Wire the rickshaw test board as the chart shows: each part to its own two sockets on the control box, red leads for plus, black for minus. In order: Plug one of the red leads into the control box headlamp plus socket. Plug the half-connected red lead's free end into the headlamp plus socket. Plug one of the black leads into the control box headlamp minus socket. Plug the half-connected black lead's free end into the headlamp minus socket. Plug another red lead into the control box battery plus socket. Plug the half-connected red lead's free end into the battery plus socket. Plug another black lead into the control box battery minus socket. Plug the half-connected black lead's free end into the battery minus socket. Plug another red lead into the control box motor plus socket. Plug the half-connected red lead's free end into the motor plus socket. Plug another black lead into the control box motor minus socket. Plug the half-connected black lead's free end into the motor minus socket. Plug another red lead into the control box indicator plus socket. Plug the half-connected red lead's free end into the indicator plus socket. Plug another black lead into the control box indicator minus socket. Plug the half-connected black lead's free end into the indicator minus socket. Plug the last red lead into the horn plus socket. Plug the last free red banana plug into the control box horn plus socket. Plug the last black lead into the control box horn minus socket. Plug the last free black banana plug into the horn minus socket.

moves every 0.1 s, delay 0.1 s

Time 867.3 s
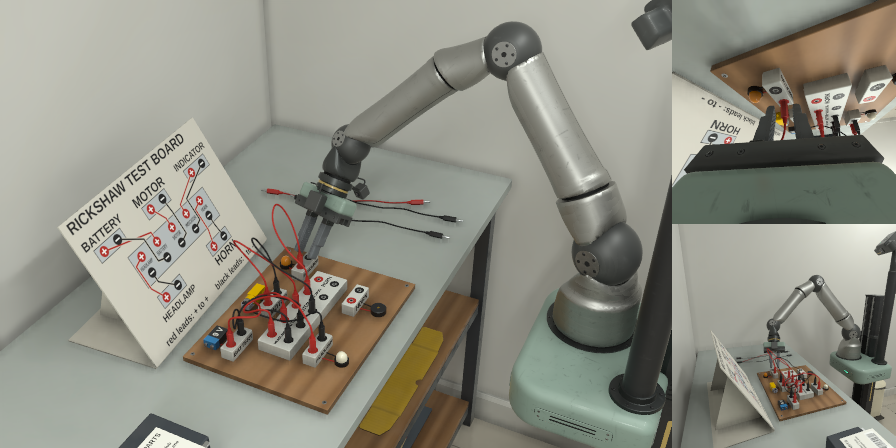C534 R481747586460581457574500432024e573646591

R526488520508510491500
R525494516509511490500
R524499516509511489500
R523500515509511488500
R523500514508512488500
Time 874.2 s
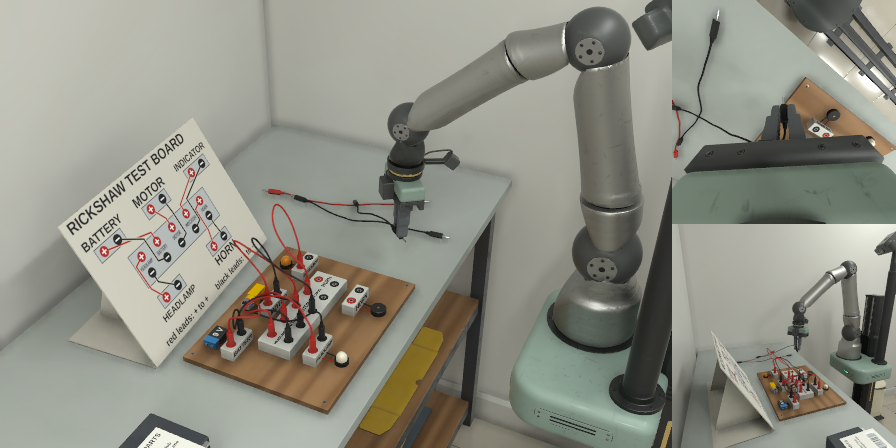C534 R522737585490599497527500404010e595627555

R460500488496489515500
R460500488495489514500
R461501488494489514500
R464503484493490514500
R469504479493490513500
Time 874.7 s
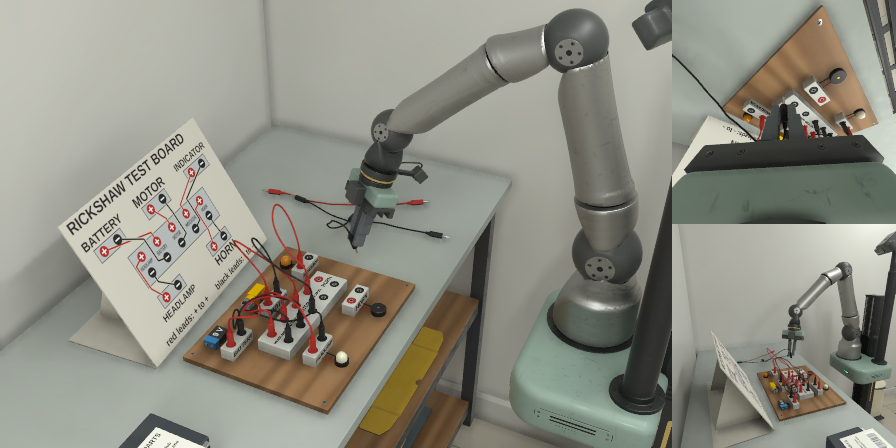C534 R501737578466593483546500411010e588629559

R476507474494490512500
R483509470494491510500
R488509471494492508500
R490509475495494507500
R493511482496496505500
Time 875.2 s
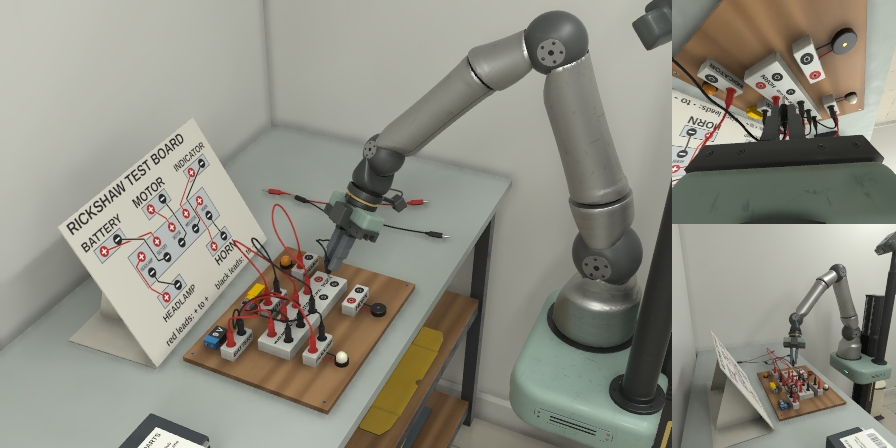C534 R492741564456584468559500419010e583631564

R496511489498497503500
R498507494
hold
R500500500
hold
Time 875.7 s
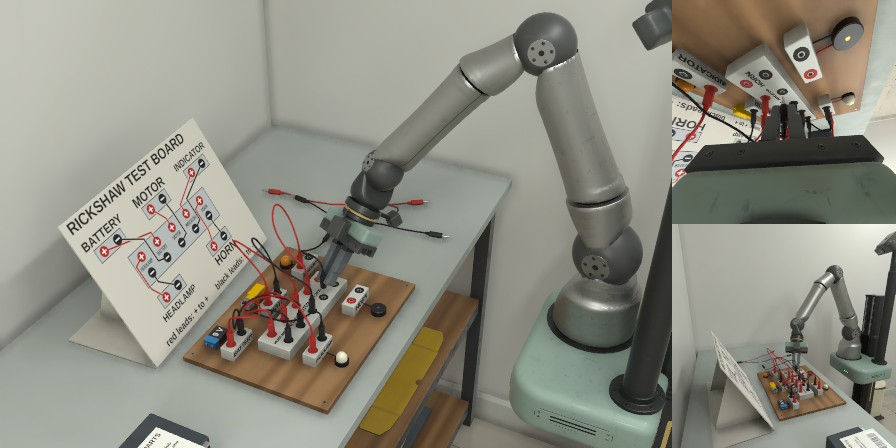C534 R490745559454581464562500421010e580633567

hold
R500503501
R500507501
R500507500
R500505500
R500505500
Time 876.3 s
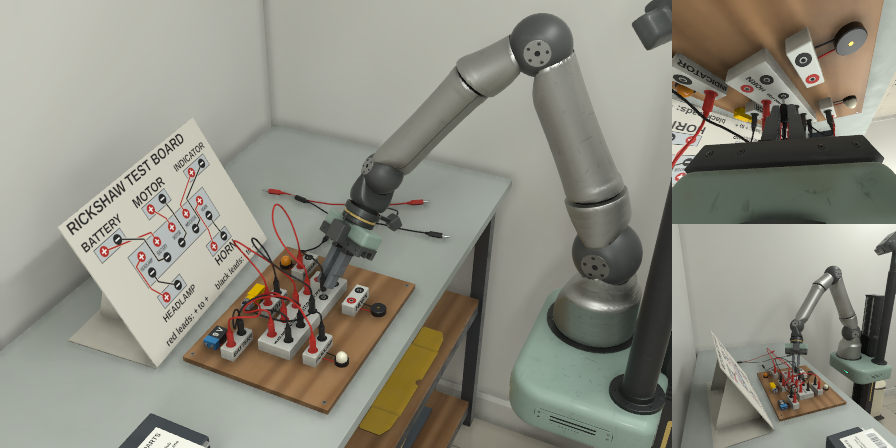C534 R490747560454581464562500421010e579634568

R500505500
R500503500
hold
hold
R500506500
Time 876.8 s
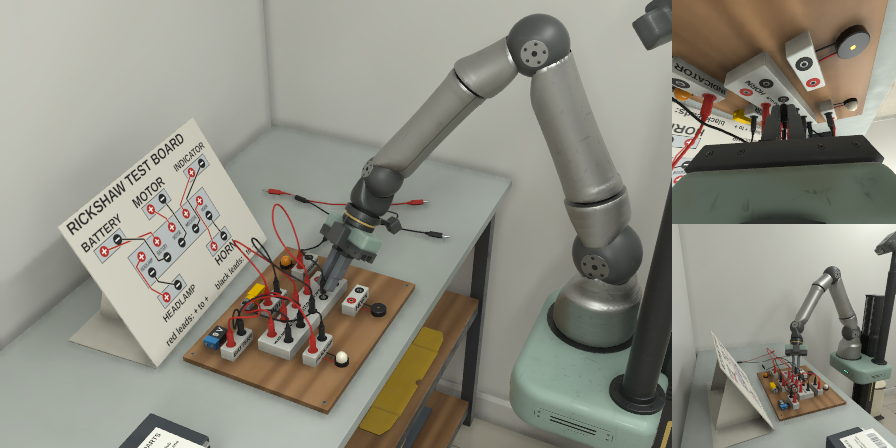C534 R490748560453581464562500421010e578634569

R500511500
R500513500
R500513500
R500512499
hold
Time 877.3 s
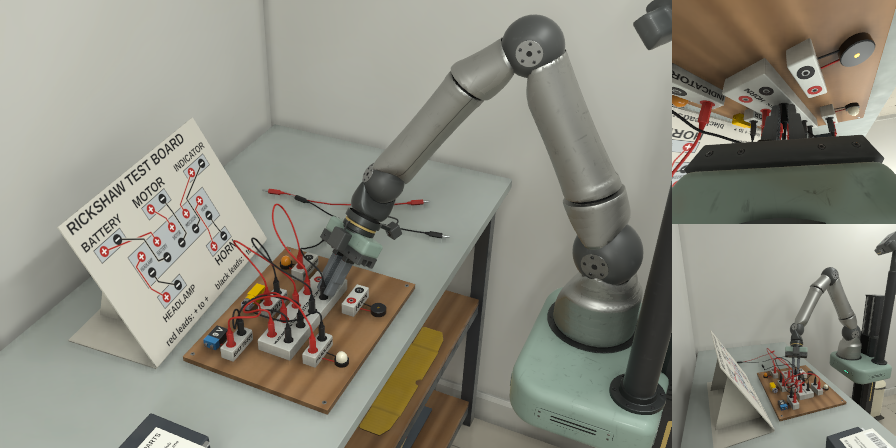C534 R490751560452580463562501421010e576636572

hold
R500504499
R500499499
R500498499
hold
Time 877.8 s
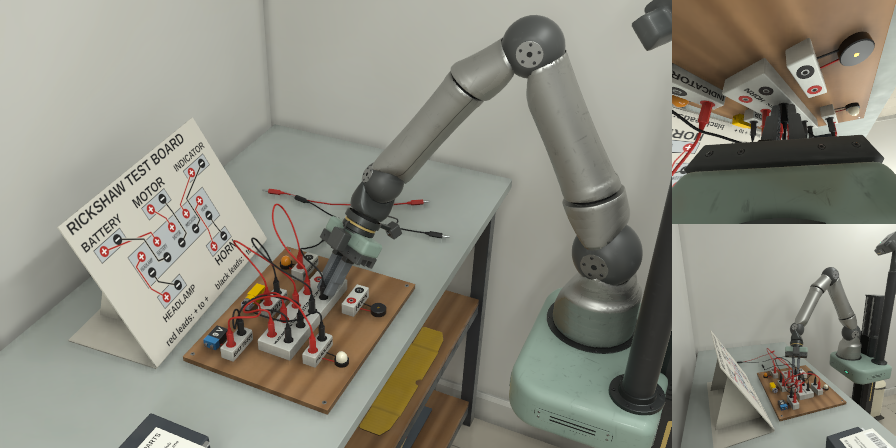C534 R490751560454581464561501421010e576635570

hold
R500498500499500500514
hold
hold
hold
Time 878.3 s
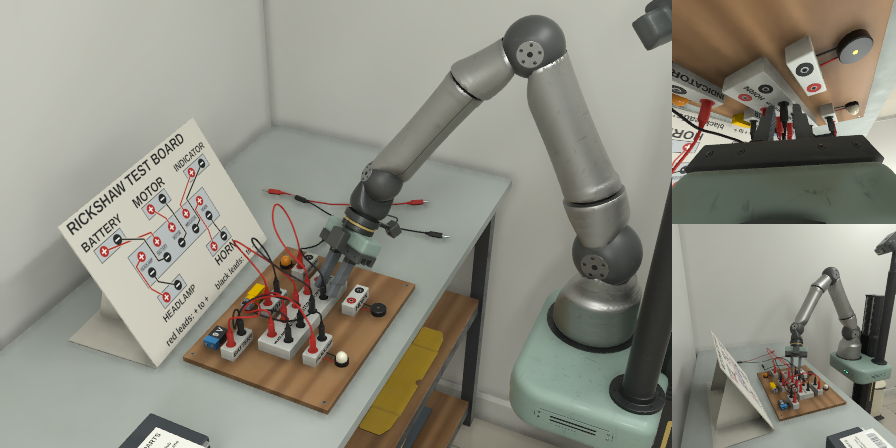C534 R490751560454581464561500421024e576635570

R505494504
R513482511501499499500
R515478518504498496500
R510483523507497491500
R505491525509496488500
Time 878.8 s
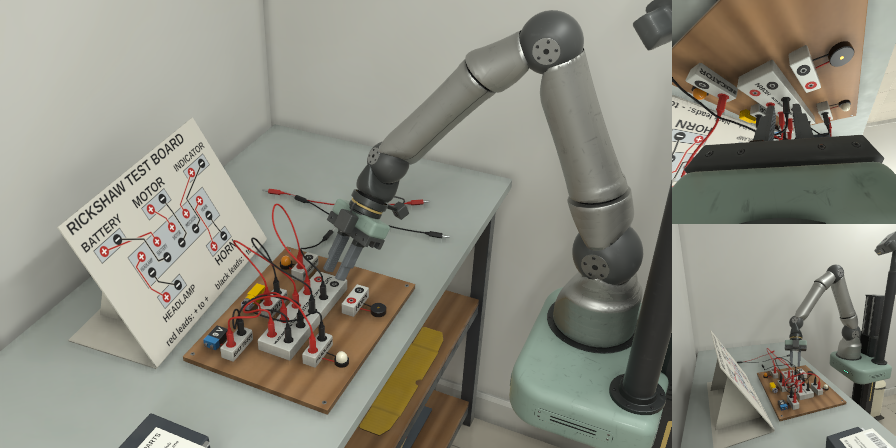C534 R495743567460586467564500423024e582632565

R502497524511495487500
R499500523512495487500
R497501523512496487500
R498500523512496487500
R498500522512495487500
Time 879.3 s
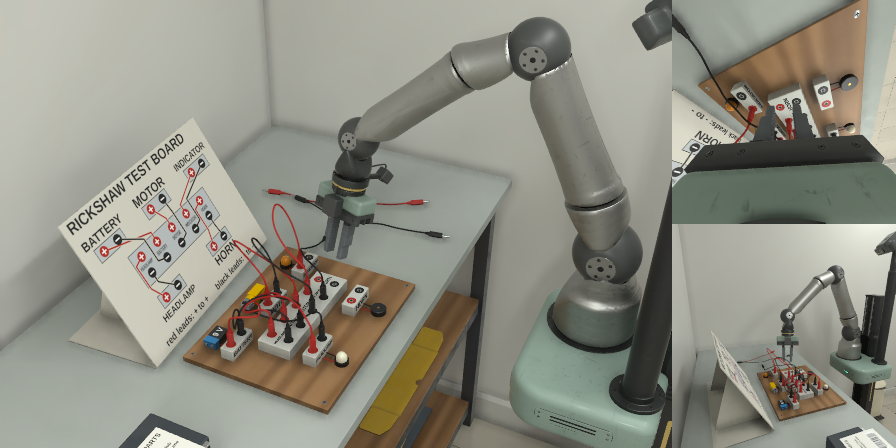C534 R495742580485598485570500429024e575634563

R498501522513495488500
R498501522513495488500
R498501522513495488500
R498501522513496489500
R498502521513496489500
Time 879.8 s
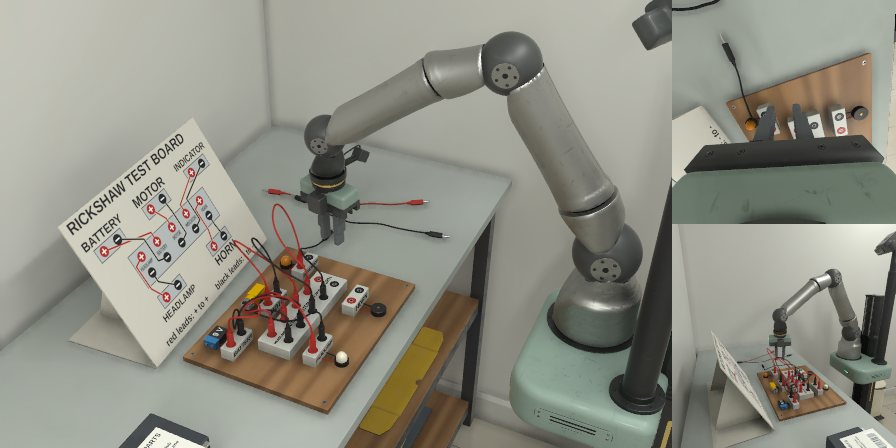C534 R494742591506600507576500435024e566639561

R498503521513495489500
R498504522514495489500e478513490
R498504521514495490500
R497504520514495490500
R498504522514495490500
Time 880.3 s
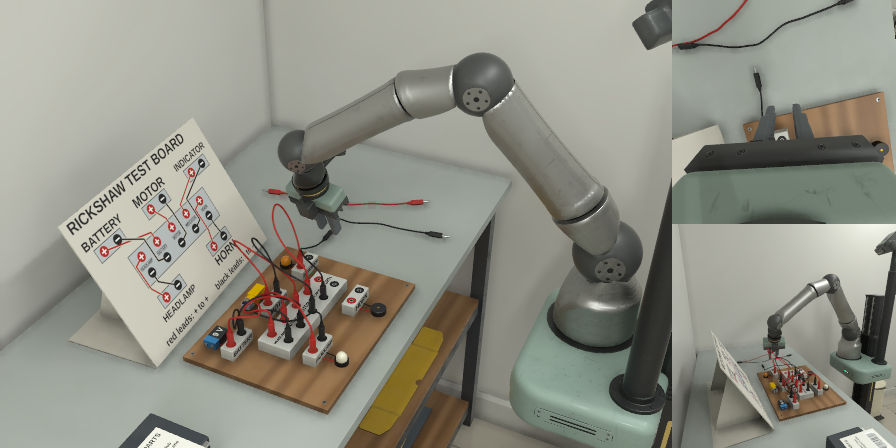C534 R492744604525590535582500443024e552647557

R498504521515495490500
R498504521515495491500
R497504521515496491500
R498505521515496491500
R498508518513496492500
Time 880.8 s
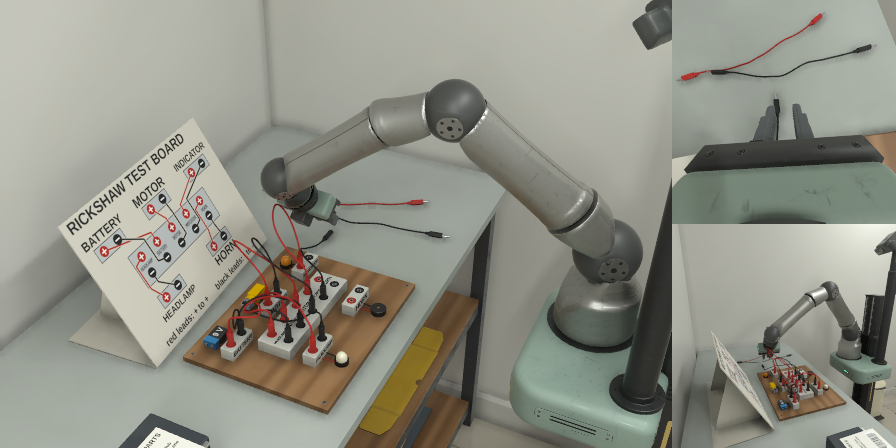C534 R491746616535571561587500450024e542657552

R499512513509497495500
R499512507506498497500
hold
R500501500
hold
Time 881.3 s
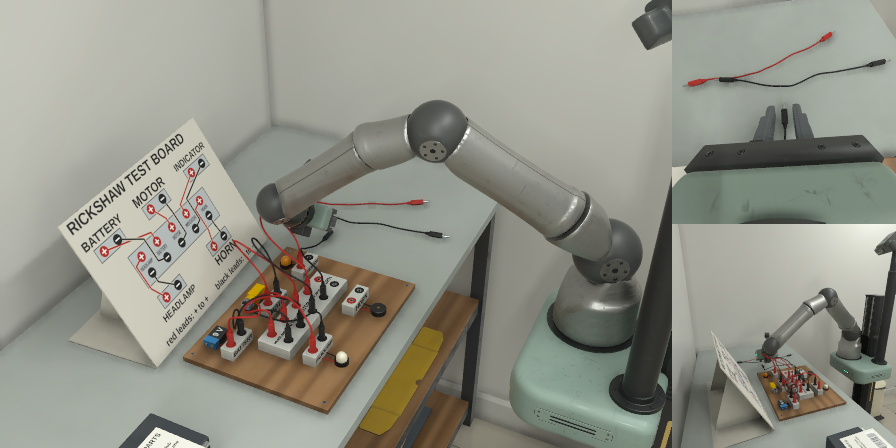C534 R491750619537563569588500453024e537662550

hold
R500500500
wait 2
R500509502498500501500
R501518504496500502500
R501519505496500502500
R501516503497500502500
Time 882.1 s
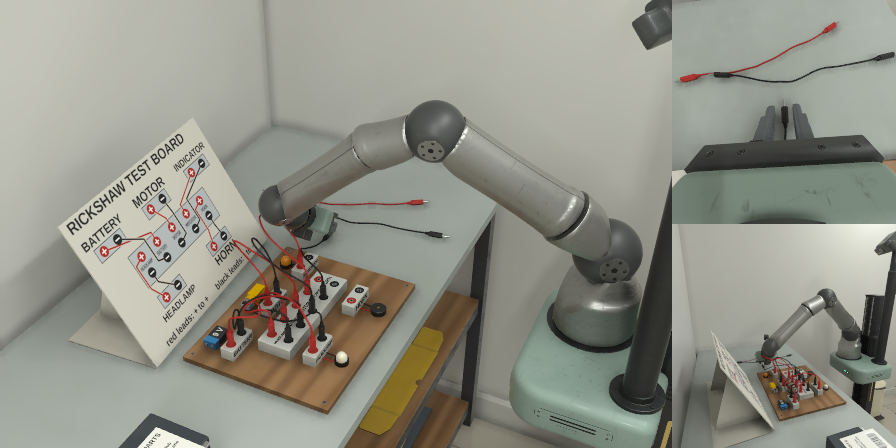C534 R491756621536566566588500453024e537663553

R501512501
R501508500
R500504500
hold
hold
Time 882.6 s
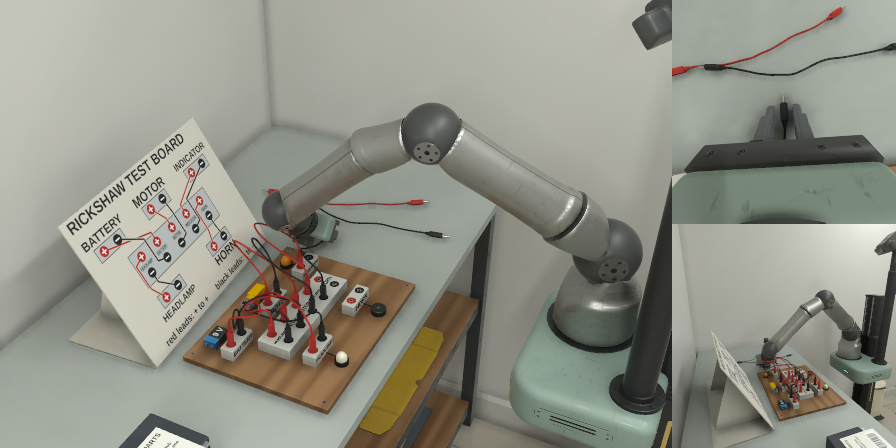C534 R491760621535568565588500453024e536665553

hold
hold
R500500500500500500476
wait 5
R499483497498500501500
R499465492496500502500
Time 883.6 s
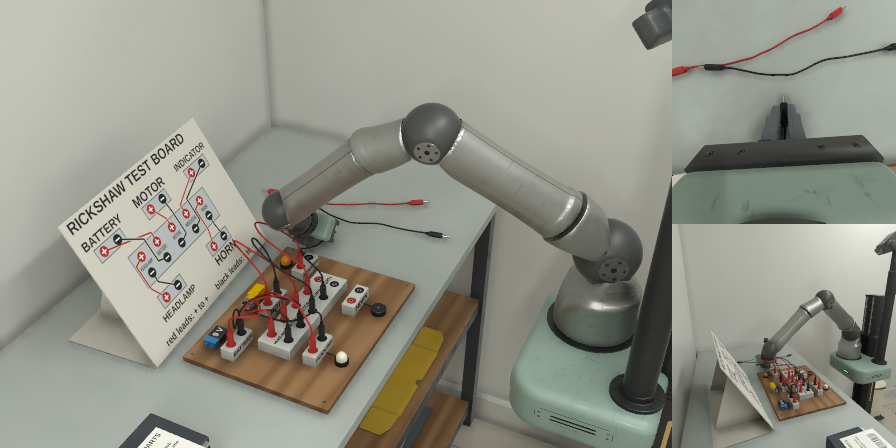C534 R491759621535568565588500453010e537663553

R498455488494501503500
R497453485493501504500
R496452482493502504500
R496452481493502504500
R495454480492501504500
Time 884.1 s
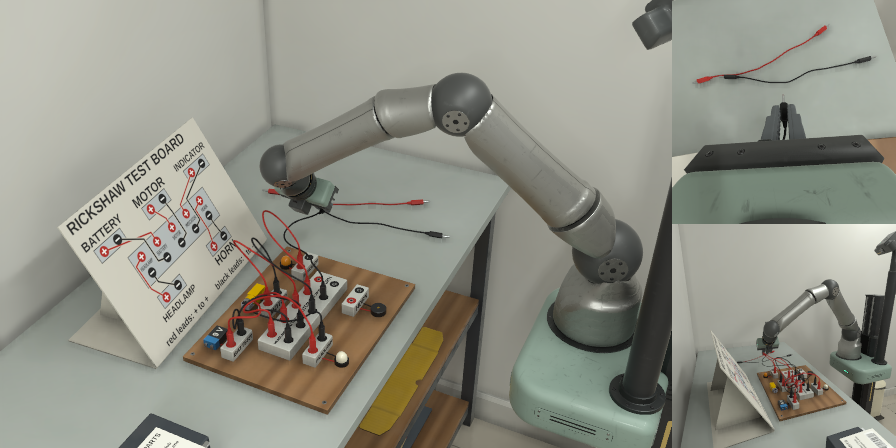C534 R490734613531577556587500451010e550649554

R496454477491502505500
R494460469490502506500
R492468462489502506500
R491475456489502507500
R491481454488503507500
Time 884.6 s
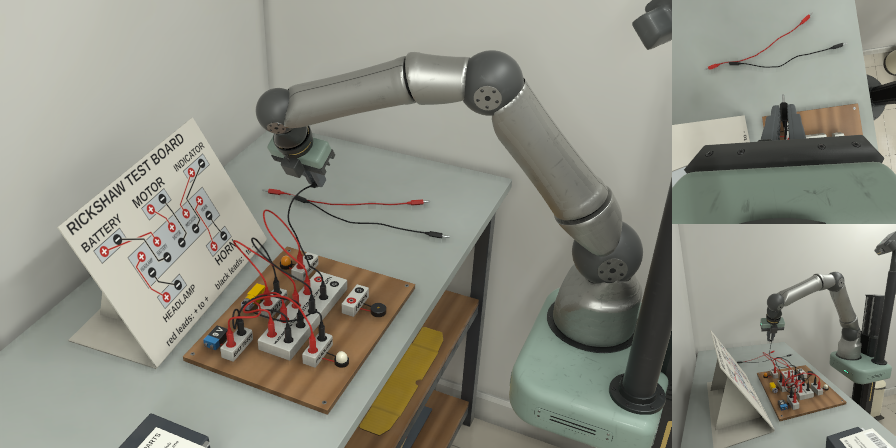C534 R487714598524588541586500449010e558642553

R491484452487503508500
R491486455487502508500
R493492466486502509500
R495501480485503510500
R498511499485503510500
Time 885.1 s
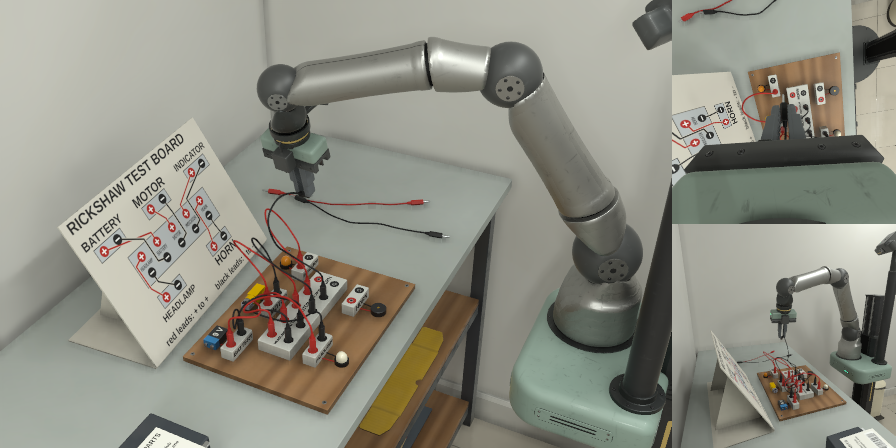C534 R482706574509598515583500444010e566637552

R500518513485503511500
R501522521485503511500
R503522523485503511500
R503523523485503511500
R503524523486503512500e504502518
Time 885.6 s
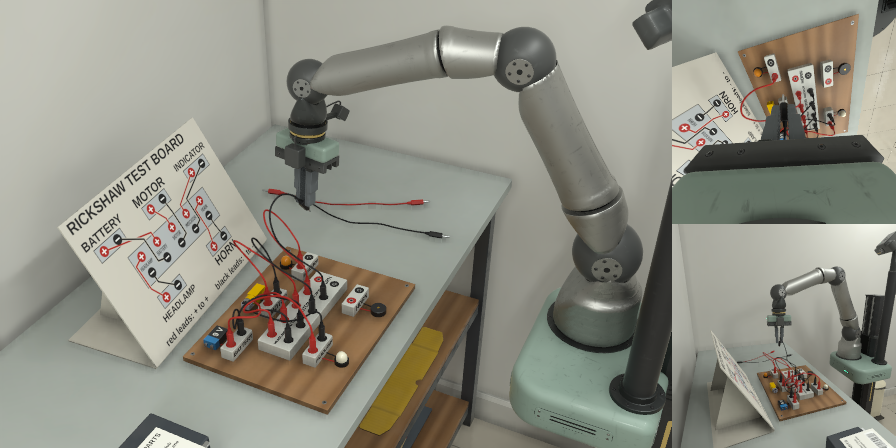C534 R482716582490598486580500440010e571636562

R502525521486503512500
R502527519486503511500
R501530515486503511500
R500531508487503512500
R500530503489502511500
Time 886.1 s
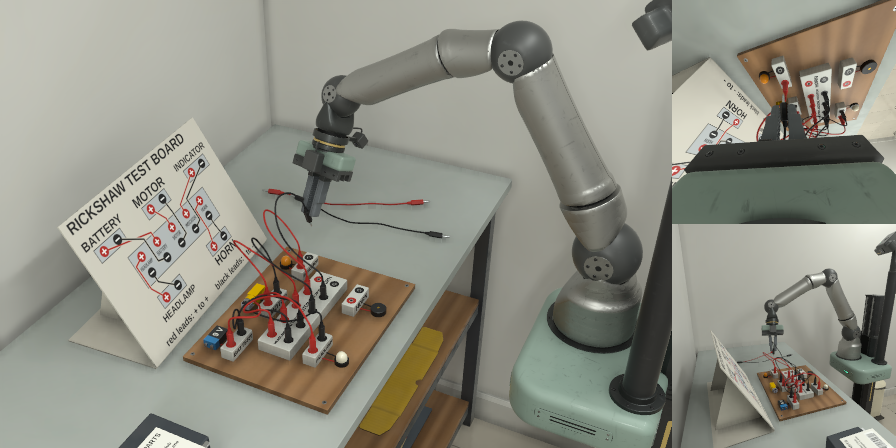C534 R483732592468587462576500435010e571639575

R500527500491502508500
R498522498494501505500
R498517498497501503500
R499509499
hold
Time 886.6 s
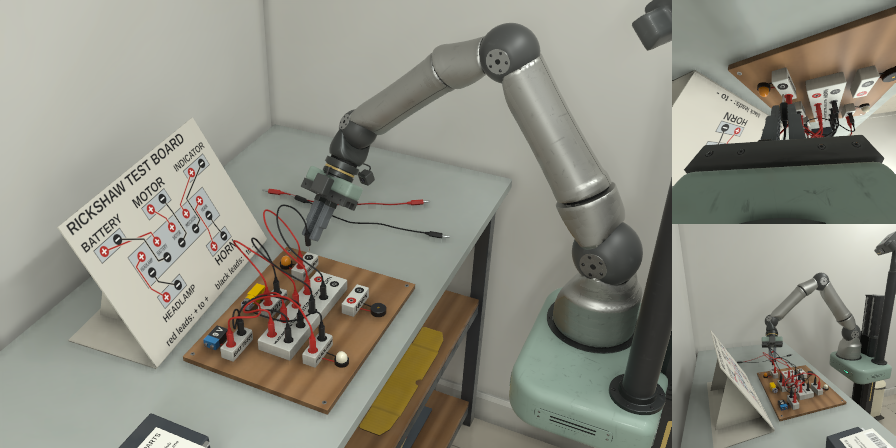C534 R483744591457577453574500433010e569643582

hold
hold
hold
R500503500498500502500
R500507501497500503500
R501507501497500502500
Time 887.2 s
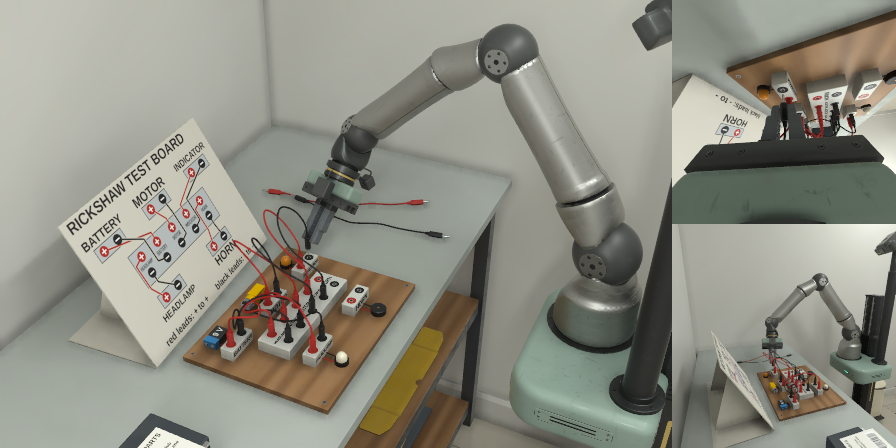C534 R483745592455575451574500433010e569644584

R500505500
R500505500
R500505500
hold
hold
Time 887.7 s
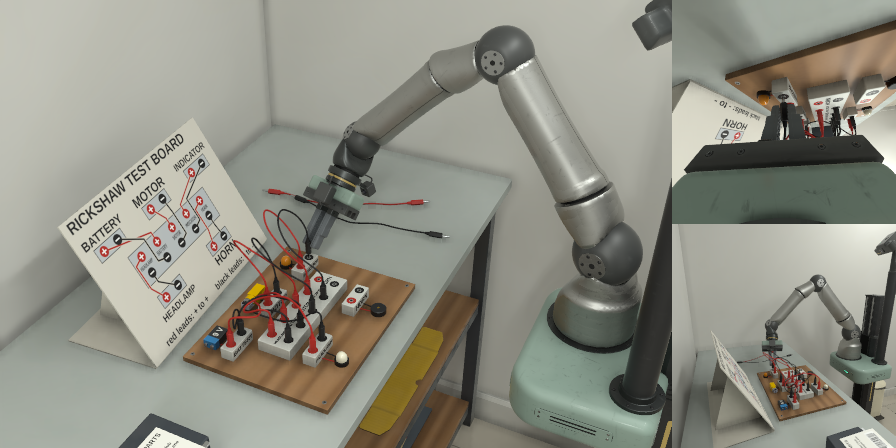C534 R483747592455574450574500433010e568645586

hold
R500506500
R500510500
R500512499
R500513499
hold
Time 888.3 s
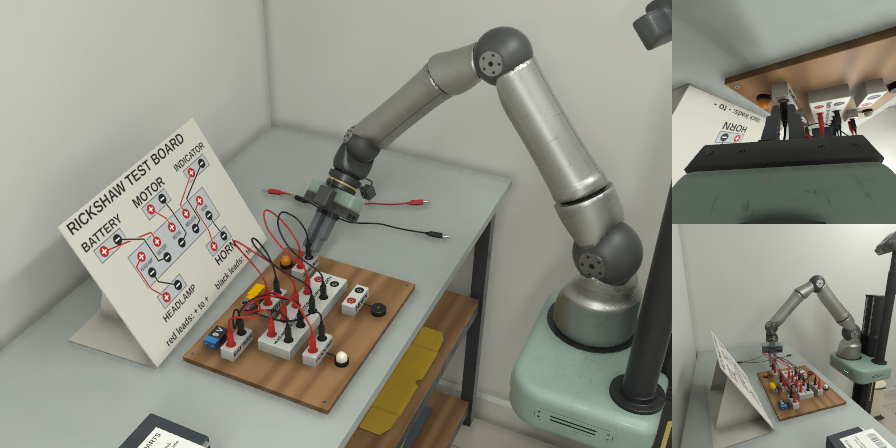C534 R483750592454574450574500433011e567647587

hold
R500503499
R500499499
R500498499
hold
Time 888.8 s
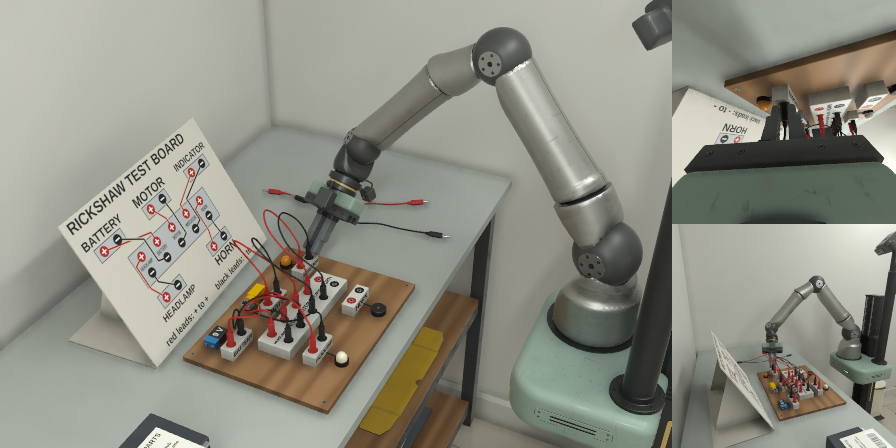C534 R483750592455574450574500433010e568646586

hold
R500498499500499500514
hold
hold
hold
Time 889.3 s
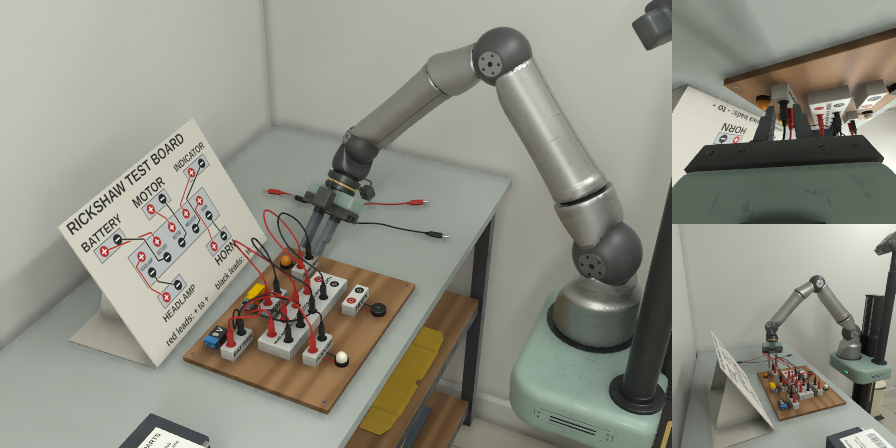C534 R483750591455575451575500433024e567646586

R503495504
R509485510
R513476515501500499500
R515473517503501497500
R516471517505500495500
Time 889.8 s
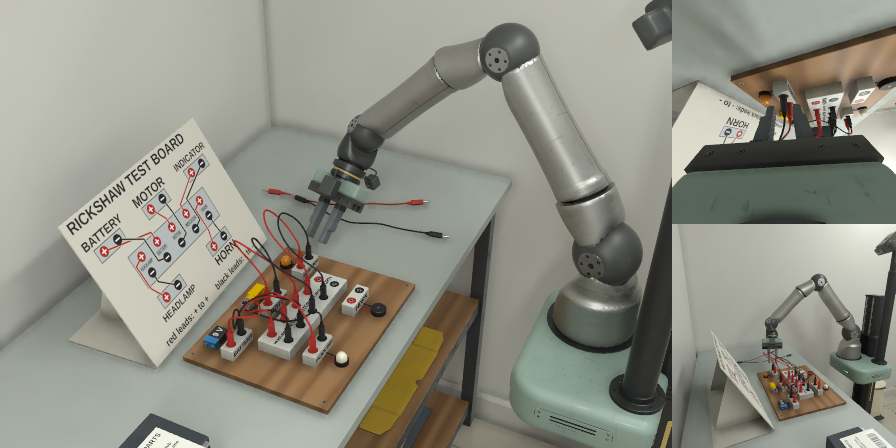C534 R487742596456576451574500433024e573642584

R516469518507500494500
R513475514506500494500
R506488506
R501498501
hold
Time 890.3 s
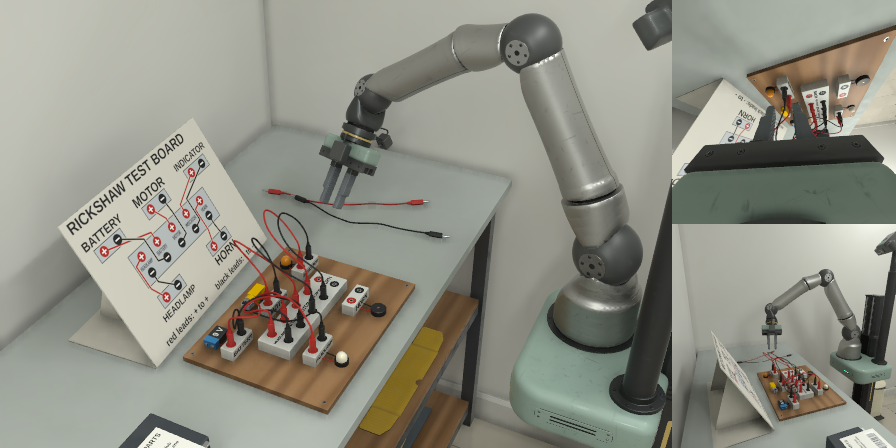C534 R493731603462583458574500433024e577638579

hold
R500501500
R503504501500500497500
R507508502499500493500
R512514504499500488500
R518519507499500483500e488509510
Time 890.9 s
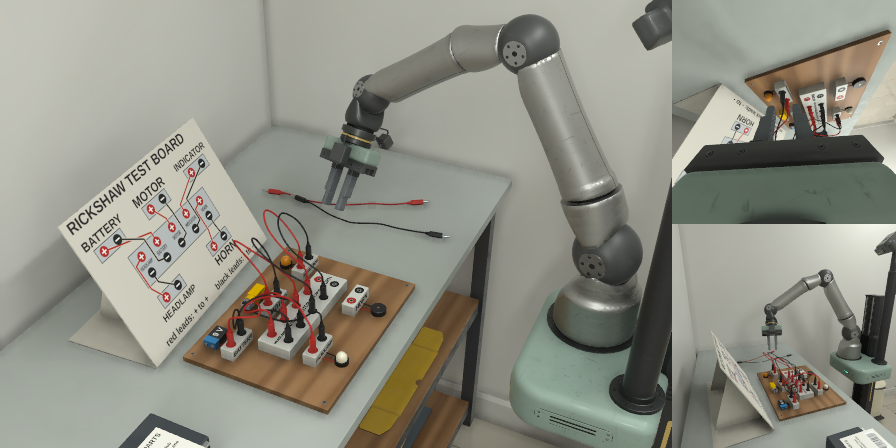C534 R495733603469585458574494433024e575639580

R524523511499501478500e487513515
R529524517501503474500e486516517
R534525523504505470500e484519518
R538523529507506467500e483521520
R539520535511507466500e483523520
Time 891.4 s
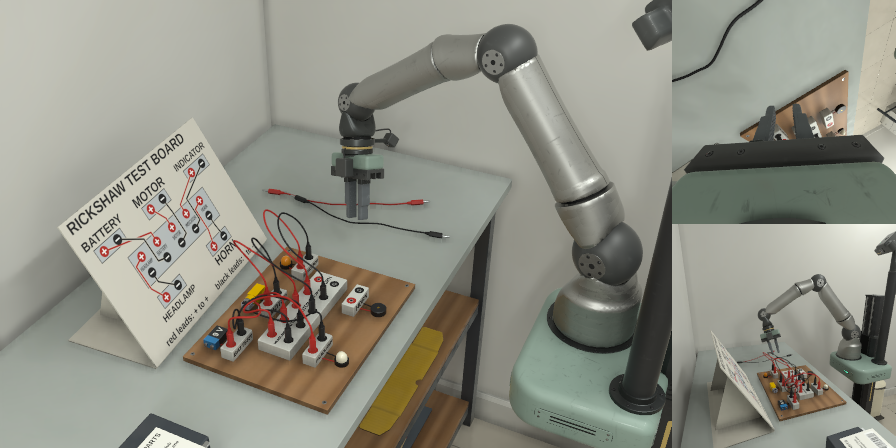C534 R508745611504591460562466429024e568646587

R539516540515509466500e484524520
R538512542518510467500e485525519
R534507543521509469500e486525518
R530502543523508472500e488525516
R525499540524508476500e490523514
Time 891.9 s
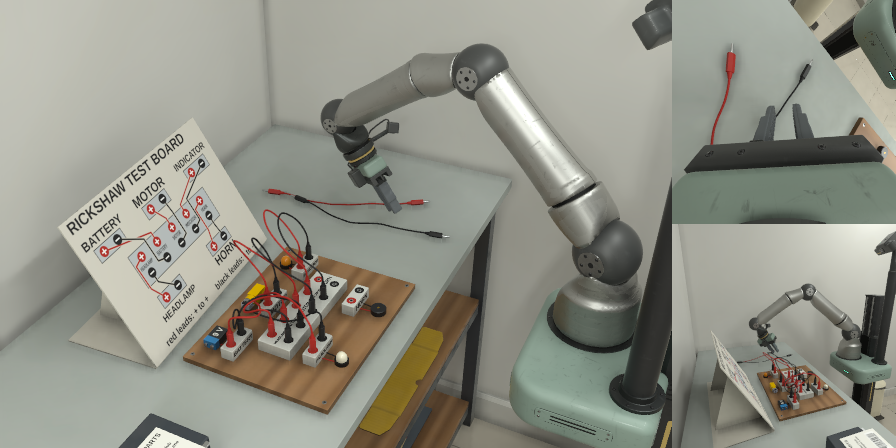C534 R530752635558579483521466408024e559662599

R519497534522507480500e491520512
R514496528519505484500e493517510
R510496521516503488500e495513508
R506497513511502492500e497509504
R503498506505501496500e498504501
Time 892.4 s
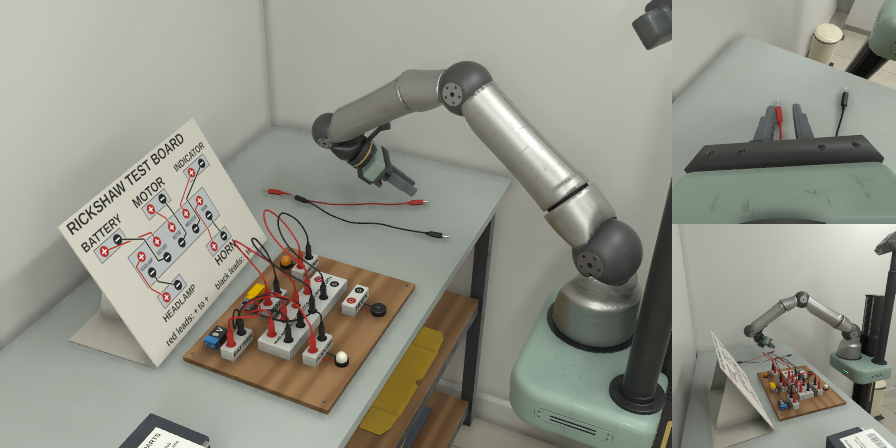C534 R539751651580560502504498400024e556670604

Re500501501
hold
hold
R503509500500497501500
R506518501500494501500
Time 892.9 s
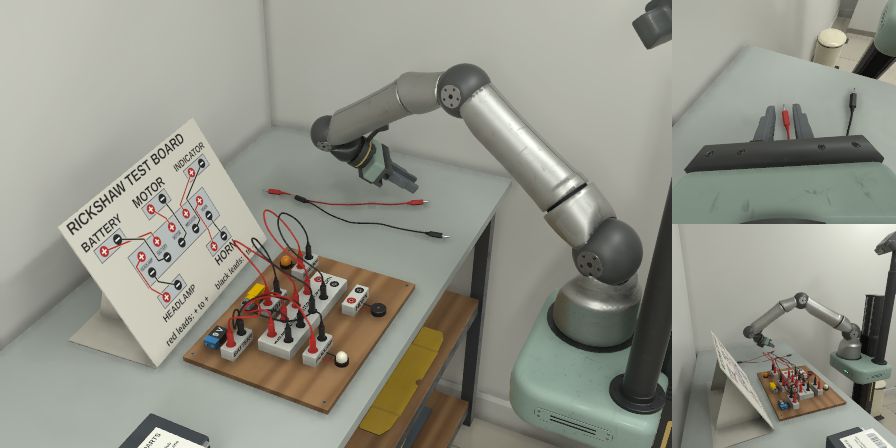C534 R539751652581559503504500400024e556670605

R506520501500494501500
R505517501500495501500
R503512500500497501500
R501509500
hold
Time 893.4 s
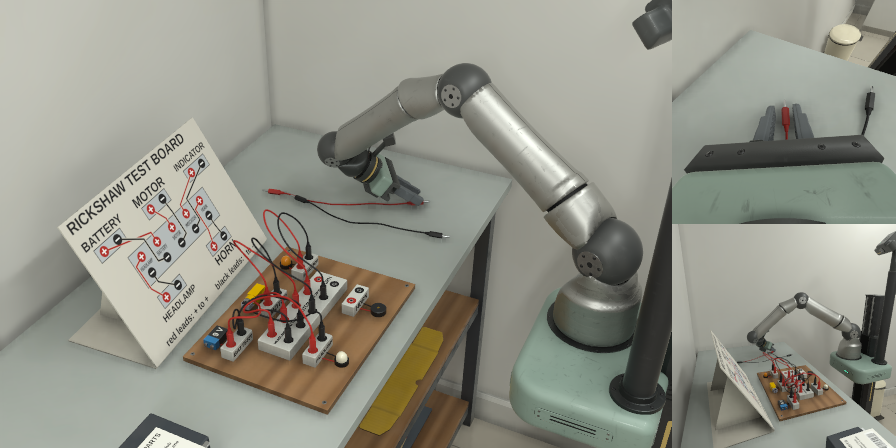C534 R542760652579560510513500401024e556671605

hold
hold
R500500500500499500476
hold
hold
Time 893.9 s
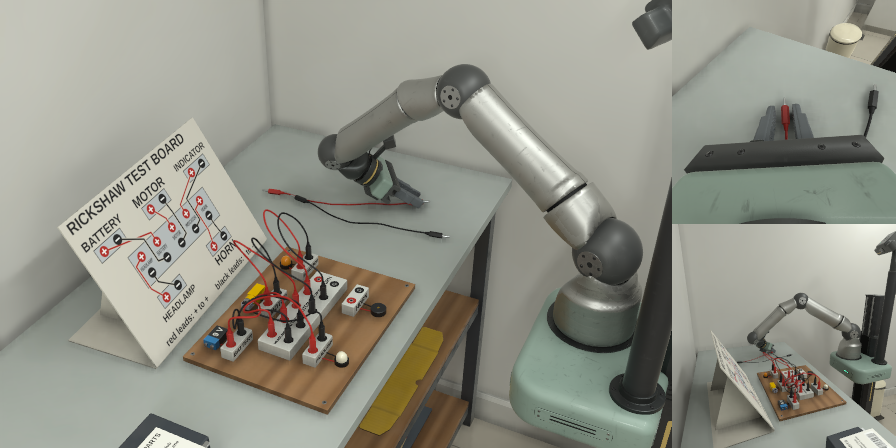C534 R542760652579560511513500401011e555671605

hold
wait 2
R497480500499500506500
R493460501498499511500
R488451501498498515500
R483452503497497517500
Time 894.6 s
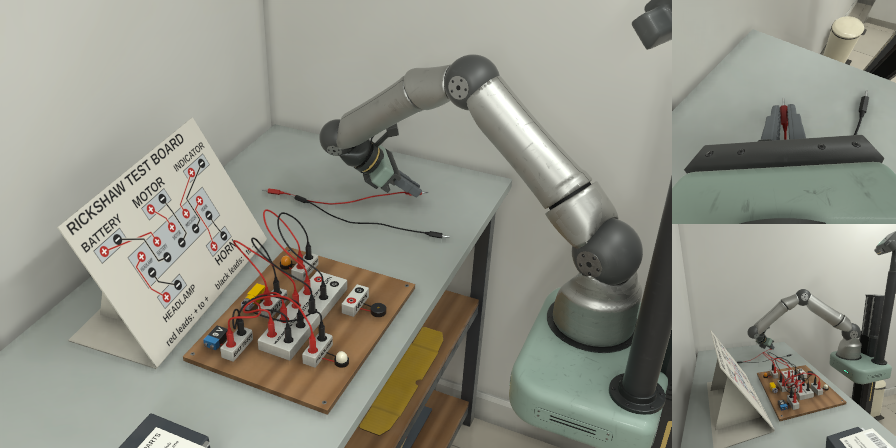C534 R540749653572569511515500401010e563660601

R481451503497497518500
R479452503497498519500
R479453503497498518500
R480452504497497518500
R481453503496497519500
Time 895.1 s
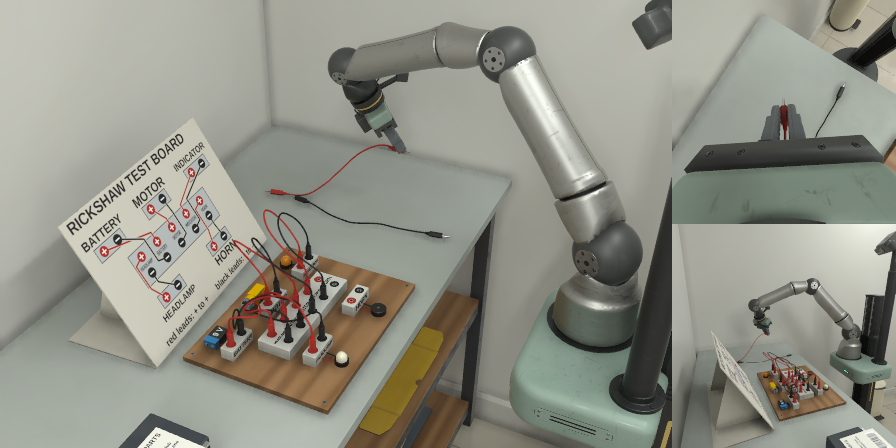C534 R529722654544590509520500402010e575648596

R487457502496497518500
R505470497496497516500
R524485491497497514500
R539500488497496511500e543475476
R546511485498496507500
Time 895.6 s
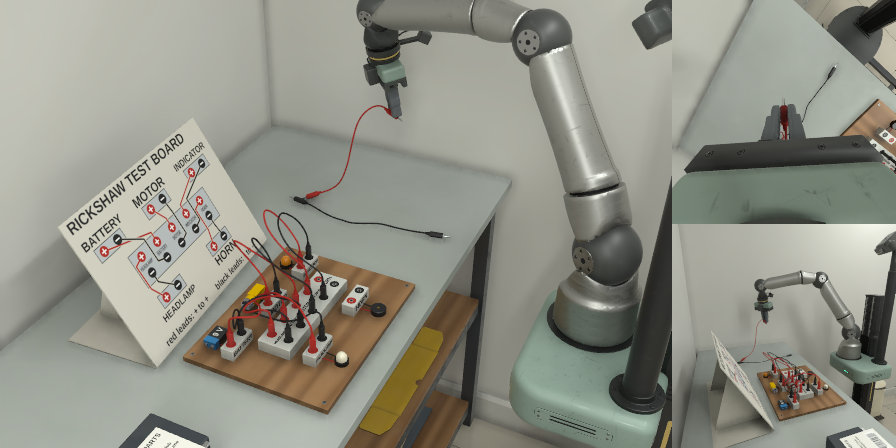C534 R532706652514599504526501403010e592636587

R549516485498497505500
R549516484498497505500
R549516485498497505500
R547516484498497505500
R543517479497496506500
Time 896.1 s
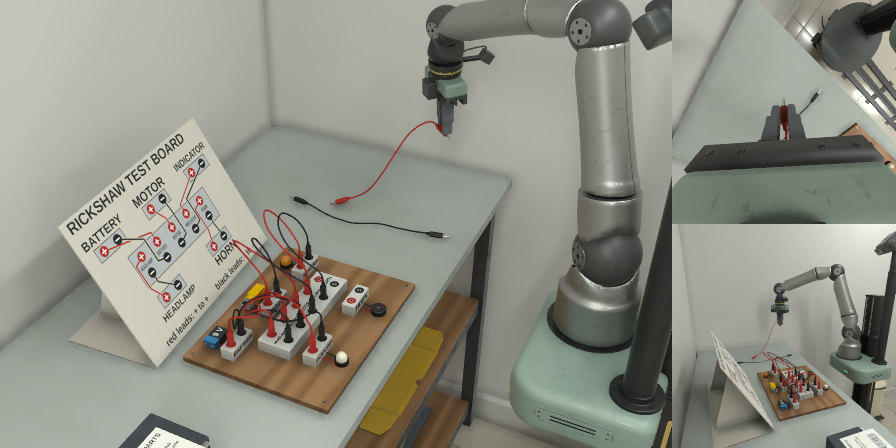C534 R559715644503600501532500405010e606628570

R534517474497495507500
R507513467497495507500
R479509462497496507500
R464508461497496506500
R462507462497496506500
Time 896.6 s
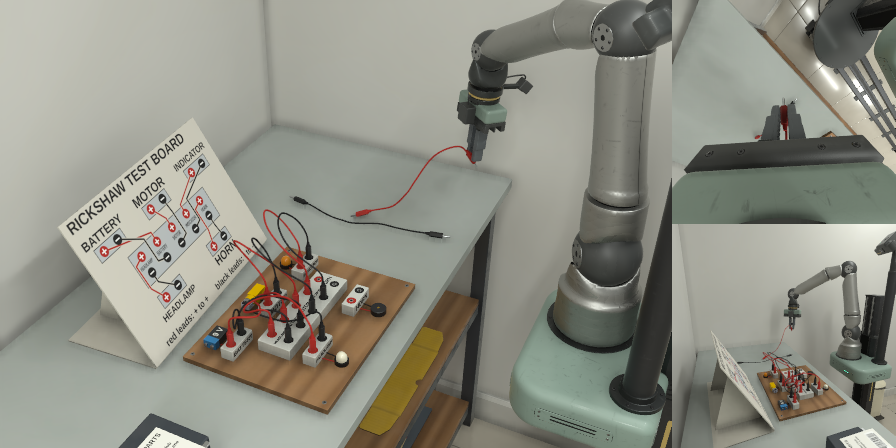C534 R563722627490599496540500408010e608625557

R462506464497497506500
R462506464497497507500
R461506463497496507500
R462506464497496506500
R462507464496496506500
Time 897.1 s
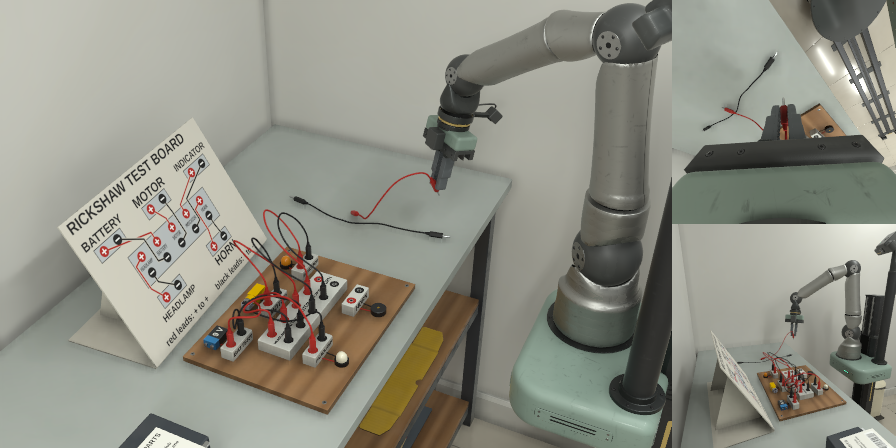C534 R542726606479597490546500411010e607625553

R462507464496497506500
R462507463497497506500
R462507463497496506500
R463507464496496507500
R464507465496497507500
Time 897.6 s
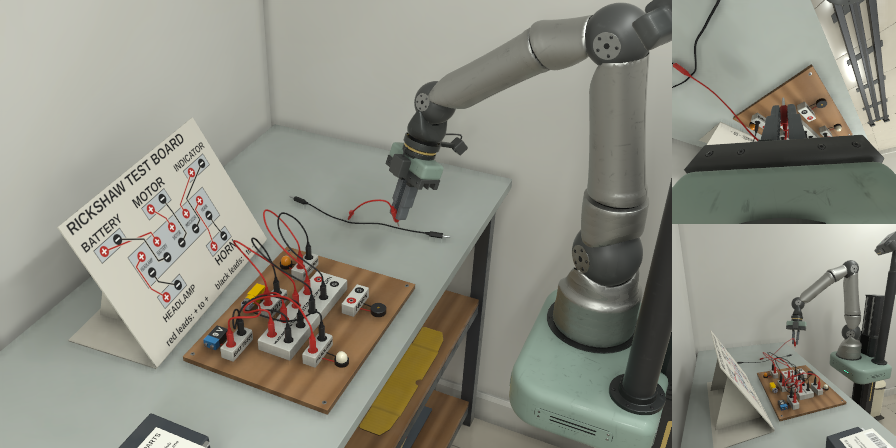C534 R521730586470594482552500415010e603626557

R469509465496496507500e491503516
R475512466495496507500
R482515468495496508500
R486516469495496508500
R489516473495497507500
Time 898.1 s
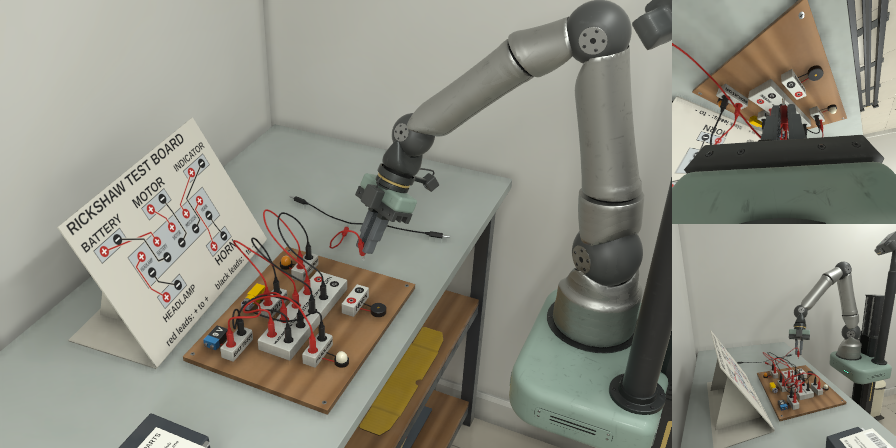C534 R507737567460587471558500419010e597628566

R491516477495497506500
R494515483497498504500
R496513490498499502500
R498507495499499501500
R499502499
